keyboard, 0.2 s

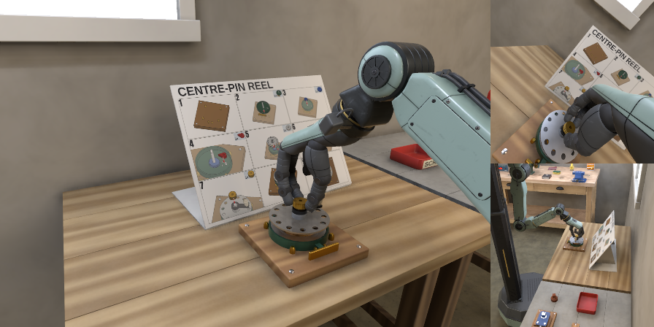R 103 271 519, -1 100 0, -57 -1 82, 18, tips 16 36 148, 33 73 150, 8 74 150, -14 52 67. Base. Camera 365, 0 37 93, 100 -1 0

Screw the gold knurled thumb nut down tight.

> r4 z7 thumb 1 -4 0 index 0 5 0 middle 0 6 0 ring 0 -1 1
